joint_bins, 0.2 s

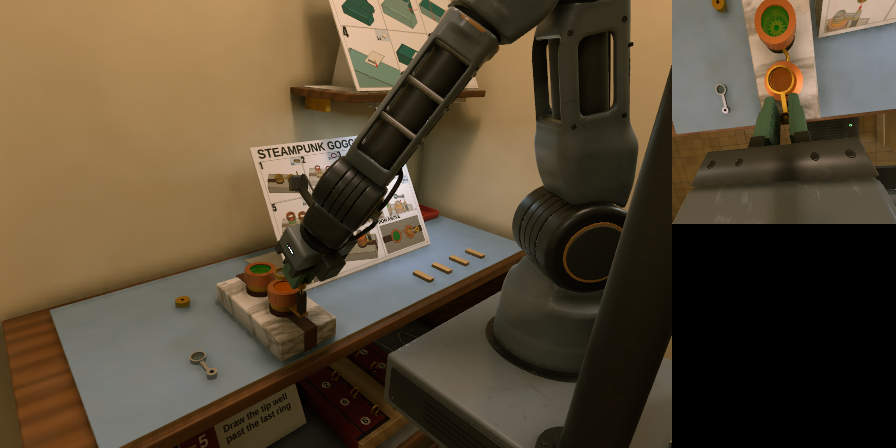R joints -51 6 141 108 -28 114, 348 221 984, 57 1 -82, 1 -100 0, 14. Torso joints 528. Base. Camera -129 553 1291, 71 -60 -36, -64 -77 3

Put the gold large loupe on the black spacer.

128 133 128 118 130 140 22 128 128 128 128
